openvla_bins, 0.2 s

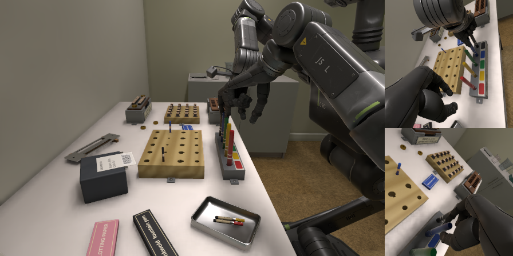R 116 -46 789, -1 92 39, -25 -38 89, 10, tips 14 30 125, 15 65 126, 7 44 74, -10 40 66, -22 39 59. L 137 -29 536, -1 92 39, 57 32 -75, 6, tips 15 -32 124, 16 -62 125, 6 -44 74, -10 -40 66, -21 -39 59. Base. Camera 402, 1 -92 -39

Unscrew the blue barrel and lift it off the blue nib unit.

128 128 128 128 126 127 4 128 133 128 128 125 129 128 128 128 128 128 128 128 128 128 128 128 128 128 128 128 15 128 128 128 128 128 128 128 128 128 128 128 128 128 128 128 128 128 128
